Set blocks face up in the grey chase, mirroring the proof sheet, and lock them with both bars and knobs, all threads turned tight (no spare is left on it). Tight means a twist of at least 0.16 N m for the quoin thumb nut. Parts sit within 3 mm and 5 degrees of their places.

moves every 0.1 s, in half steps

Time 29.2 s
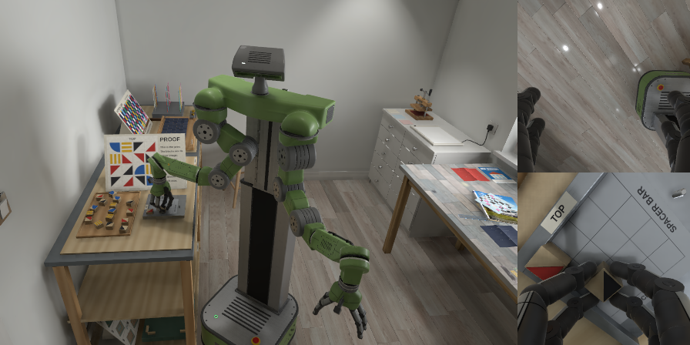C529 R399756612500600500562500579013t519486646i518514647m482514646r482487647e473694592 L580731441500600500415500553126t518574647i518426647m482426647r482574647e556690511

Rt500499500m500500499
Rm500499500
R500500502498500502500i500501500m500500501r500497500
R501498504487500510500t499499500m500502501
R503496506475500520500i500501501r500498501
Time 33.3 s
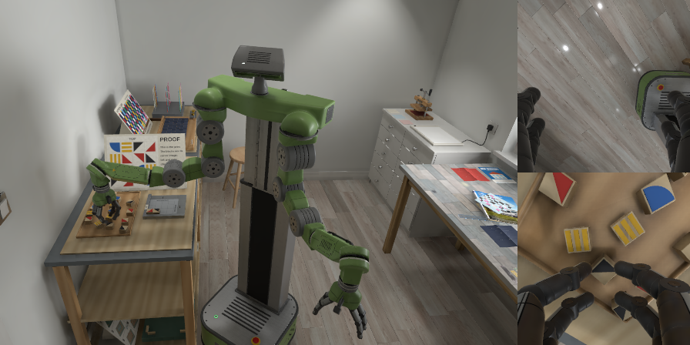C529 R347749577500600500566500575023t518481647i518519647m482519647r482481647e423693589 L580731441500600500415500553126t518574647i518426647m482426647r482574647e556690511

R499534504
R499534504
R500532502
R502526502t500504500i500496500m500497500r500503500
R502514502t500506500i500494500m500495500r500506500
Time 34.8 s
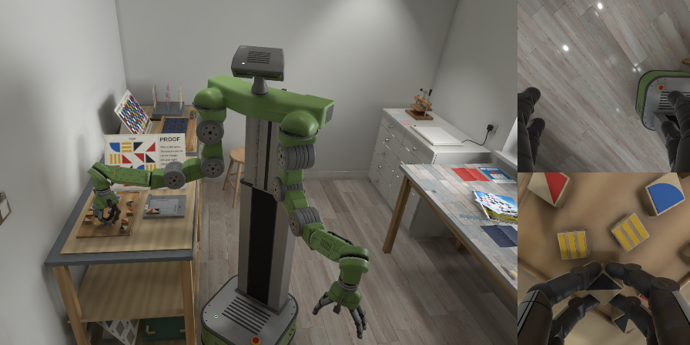C529 R347751578500600500566500575003t519491646i518509646m482512646r482489646e423695589 L580731441500600500415500553126t518574647i518426647m482426647r482574647e556690511

R514456514r500515493
R533474533500498498500
R552490553
R571498568500498500500
R580500579500496500500
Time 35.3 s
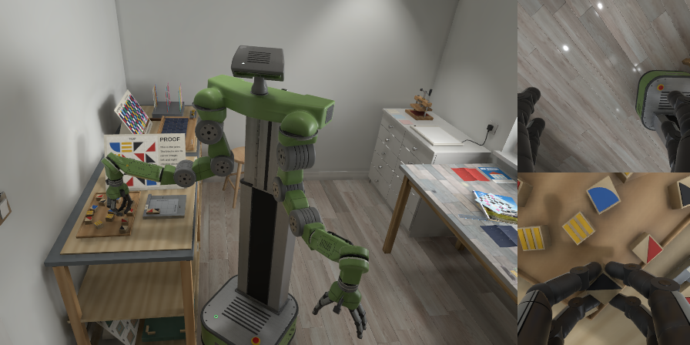C529 R360746591499600500565501576003t519491646i518509646m482512646r482489646e434695593 L580731441500600500415500553126t518574647i518426647m482426647r482574647e556690511

R583502583
R583502583502496498500
R583502583
R580502579502496498500
R571502570e550500497
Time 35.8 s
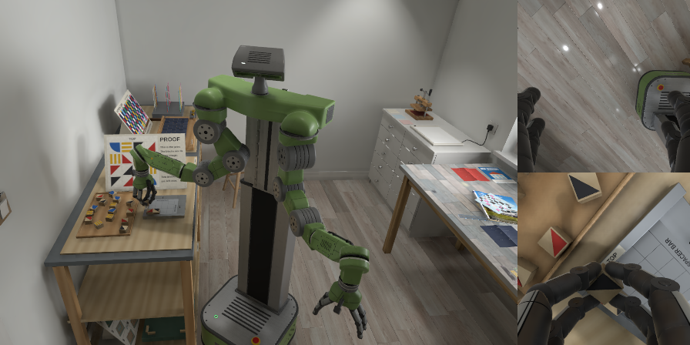C529 R382747612499600500563501578003t519491646i518509646m482512646r482489646e455695596 L580731441500600500415500553126t518574647i518426647m482426647r482574647e556690511

R557502556e534502495
R538502539502498498500e519498495
R522502523e510498497
R510502513
R503500506500500498500
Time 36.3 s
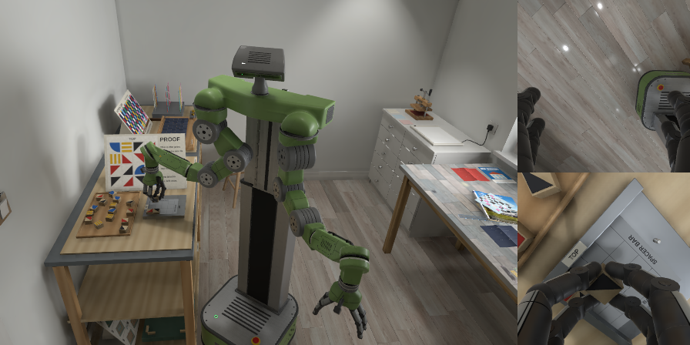C529 R389747620500600500562500579003t519491646i518509646m482512646r482489646e461695595 L580731441500600500415500553126t518574647i518426647m482426647r482574647e556690511

hold
hold
R500520502
R500540502
R500544502
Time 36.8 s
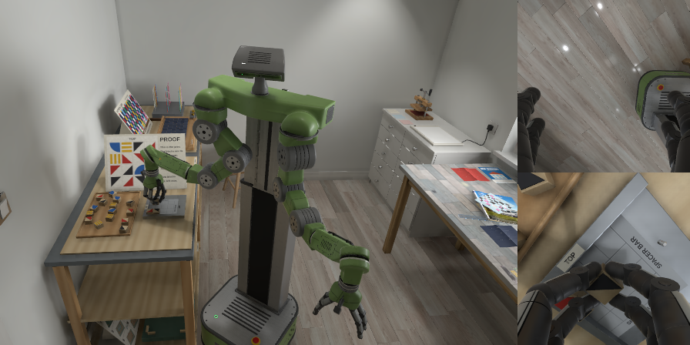C529 R389752620500600500562500579003t519491646i518509646m482512646r482489646e461697595 L580731441500600500415500553126t518574647i518426647m482426647r482574647e556690511

R498538502t499506497i500490496m500489495r500511495
R500524502t500502499i500497499m500496499r500504499
Rt500499500i500501500m500501500r500499500
Rt500499500i500501500m500501500r500499500
Rt500498500i500502500m500502500r500499500
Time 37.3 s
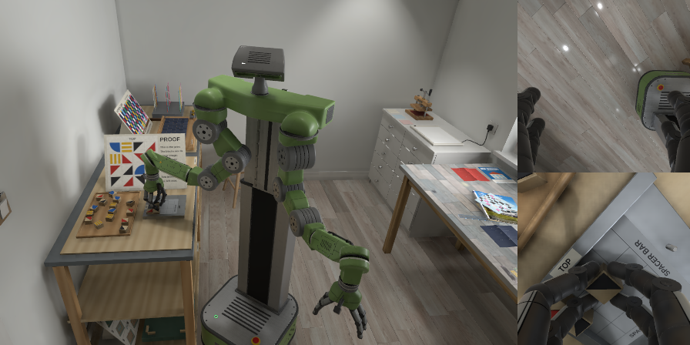C529 R389756620500600500562500579007t519489646i518512647m482514646r482487647e461699595 L580731441500600500415500553126t518574647i518426647m482426647r482574647e556690511

Rt500498500i500502500m500502500r500498500
Rt500496500i500503500m500504500r500497500
Ri500503499r500497499
Rm500501500
Rt500499500i500502500r500499500
R500500502498500502500t500499500
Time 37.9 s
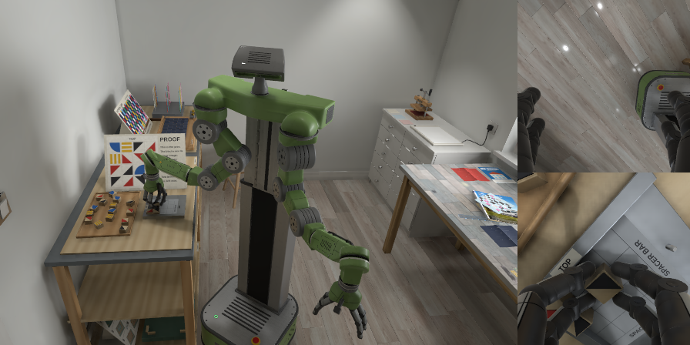C529 R389756620500600500562500579015t519485646i518515646m482517646r482483646e461699595 L580731441500600500415500553126t518574647i518426647m482426647r482574647e556690511

R503496504487500510500
R505494505476500518500i500501500
R505494507469500525500t500499500
R505494509467500525500
R505494509471500522500
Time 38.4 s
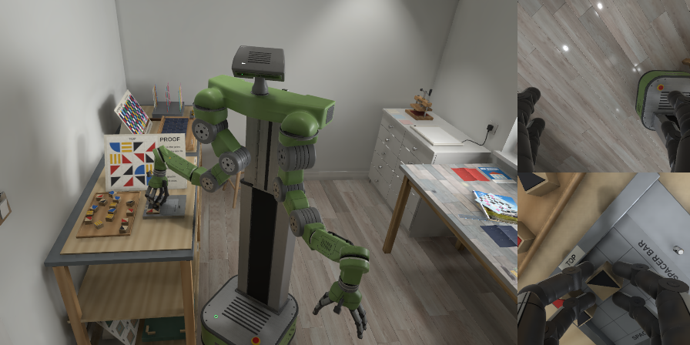C529 R389755620484596479560527576018t519483646i518517646m482517646r482483646e464700593 L580731441500600500415500553126t518574647i518426647m482426647r482574647e556690511

R503496506475500520500
R495498493484500513500
R487500480
R484500474
R482500474
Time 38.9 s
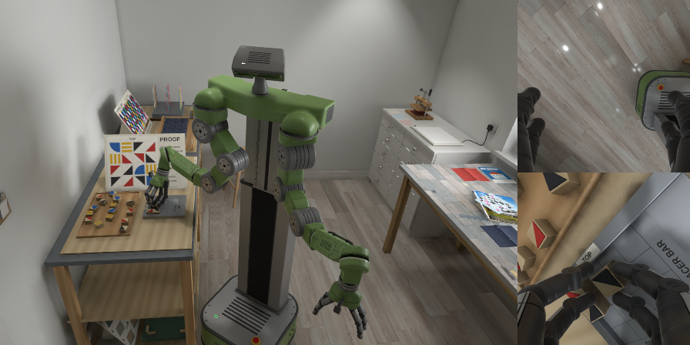C529 R387754617475591467556541572018t519483646i518517646m482517646r482483646e465702592 L580731441500600500415500553126t518574647i518426647m482426647r482574647e556690511

R484500476
R487500480
R492500489
hold
R500500500
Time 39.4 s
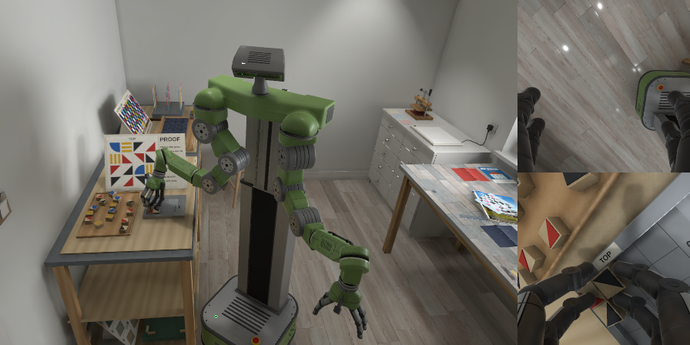C529 R385754612475591467556541572018t519483646i518517646m482517646r482483646e465702592 L580731441500600500415500553126t518574647i518426647m482426647r482574647e556690511

hold
hold
hold
R503492508
R506480511t499498500i500502500m500502500r500498500
R496472503500504498500
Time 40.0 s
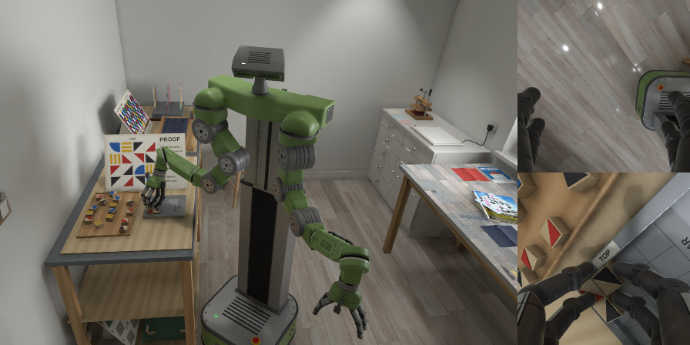C529 R385752613474591467556541571019t519483646i518517646m482517646r482483647e465702592 L580731441500600500415500553126t518574647i518426647m482426647r482574647e556690511

R480470491501508494500
R455478472504516487500
R431490456506526483500
R413498444509534478500
R402498438511540476500
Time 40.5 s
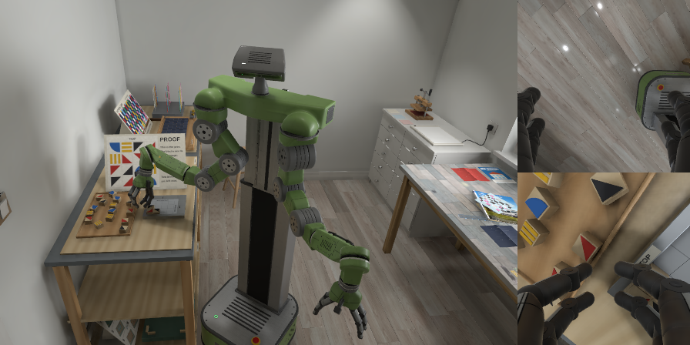C529 R371748604482595476574529561022t518481646i518519646m482519647r482481647e455701597 L580731441500600500415500553126t518574647i518426647m482426647r482574647e556690511

R400496436511542478500
R402496436511542480500
R402496436513542482500
R403494435514540484500
R417494444512536488500
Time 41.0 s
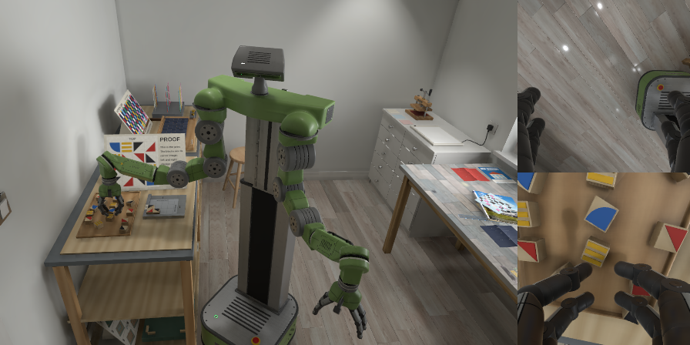C529 R345747586496600493595506529022t518481646i518519646m482519647r482481647e423696593 L580731441500600500415500553126t518574647i518426647m482426647r482574647e556690511

R433496457511530492500
R455496472507520495500
R476496485504510499500
R491498495502504502500
hold
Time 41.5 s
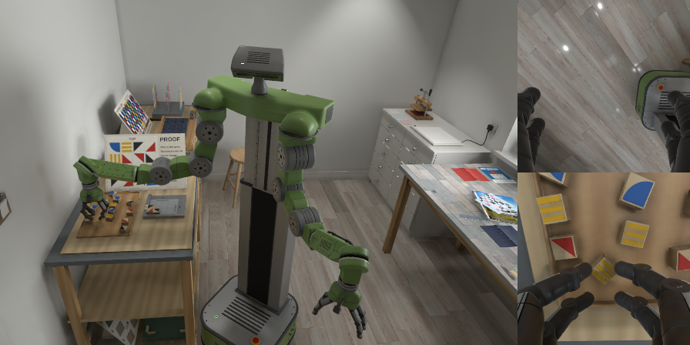C529 R334747579500600500599500513022t518481646i518519646m482519647r482481647e410690588 L580731441500600500415500553126t518574647i518426647m482426647r482574647e556690511

R502498502
hold
R500502502
R500514502
R502526502
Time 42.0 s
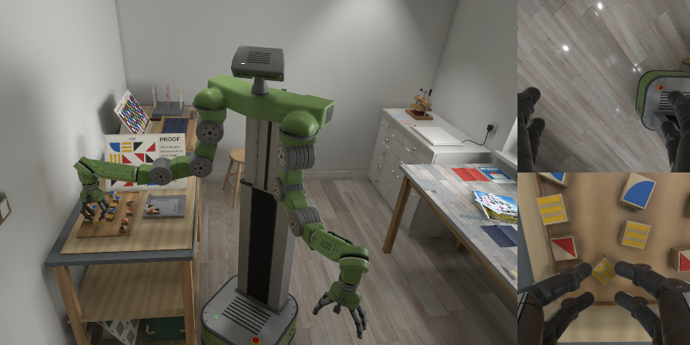C529 R333748579500600500599500513022t518481646i518519646m482519647r482481647e410691588 L580731441500600500415500553126t518574647i518426647m482426647r482574647e556690511

R504532501
R502534502
R502532502
R502526502t500502500i500498500m500497500r500503500
Rt500504500i500496500m500495500r500505500
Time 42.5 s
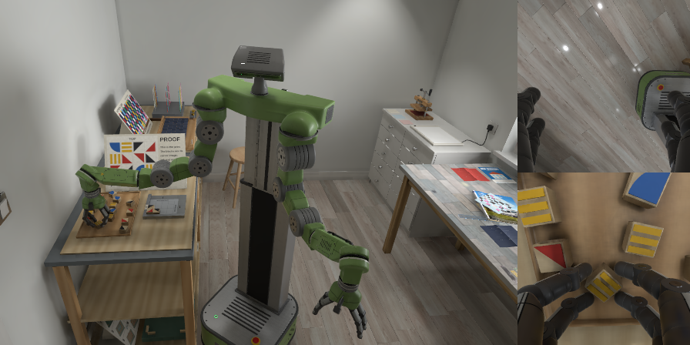C529 R334757579500600500599500513021t518482646i518519646m482519647r482482647e410694589 L580731441500600500415500553126t518574647i518426647m482426647r482574647e556690511

R502502502
Rt500504500i500496500m500495500r500505500
Rt500504500i500496500m500495500r500505500
Rt500504500i500496500m500495500r500505500
Rt501500500i500496500m500499500r500501500
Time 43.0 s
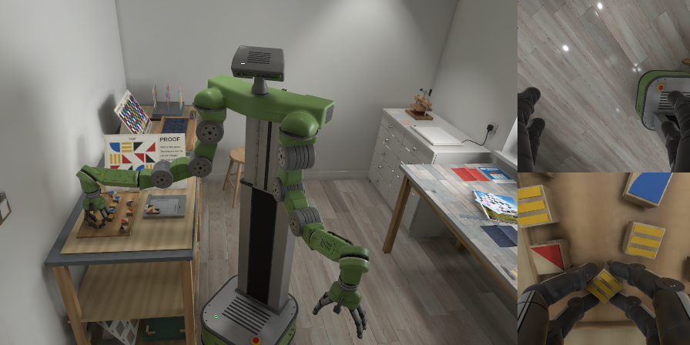C529 R334757579500600500599500513011t518487647i518513647m482513647r482488647e411694589 L580731441500600500415500553126t518574647i518426647m482426647r482574647e556690511

Rt500503499i500496499m500495498r500505498
Rt500507497i500490496m500489495r500511495
Rt500510496i500487494m500485493r500516493
R500496500t500509496i500487494r500514494
R500476500r500513494
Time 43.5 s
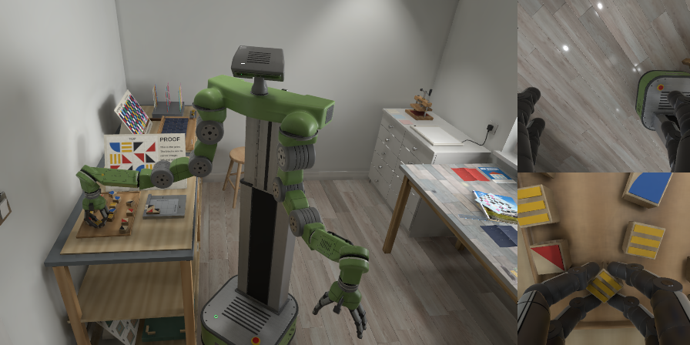C529 R334757579500600500599500513007t519489646i518511646m482510646r482490646e410694589 L580731441500600500415500553126t518574647i518426647m482426647r482574647e556690511

R502456502
R509450507500502500500
R516456514500506498500
R537472531500514498500
R558490550500524500500
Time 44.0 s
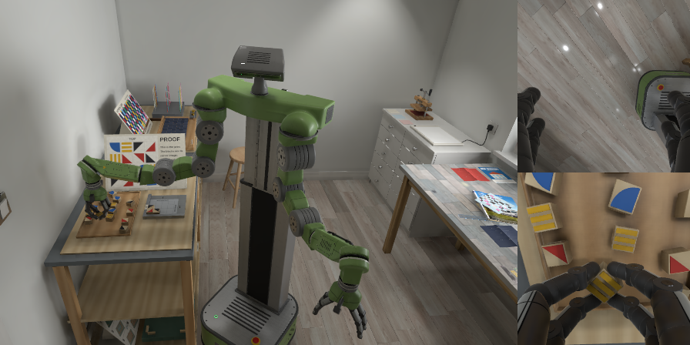C529 R338747582500600500600500508007t519489646i518511646m482510646r482490646e414692590 L580731441500600500415500553126t518574647i518426647m482426647r482574647e556690511

R576500566500532498500
R586500572500536498500
R590500576500538498500e582514522
R590502576500538498500
R590502576500538498500
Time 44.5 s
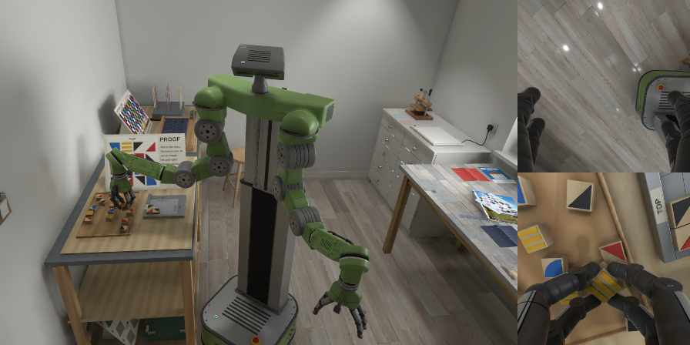C529 R360746601499600499597501475007t519489646i518511646m482510646r482490646e436698597 L580731441500600500415500553126t518574647i518426647m482426647r482574647e556690511

R590502576502538498500
R588502576502538498500
R588502574499536496500
R574502564499530496500
R558502550502524498500
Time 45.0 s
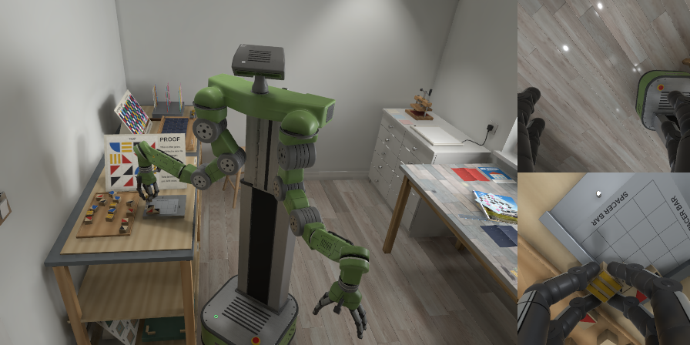C529 R383746620499600499584500445007t519489646i518511646m482510646r482490646e454700597 L580731441500600500415500553126t518574647i518426647m482426647r482574647e556690511

R537502533502516498500i501487494m501488495r501512494
R521502519502508498500
R507502509502504498500
R503502504
hold
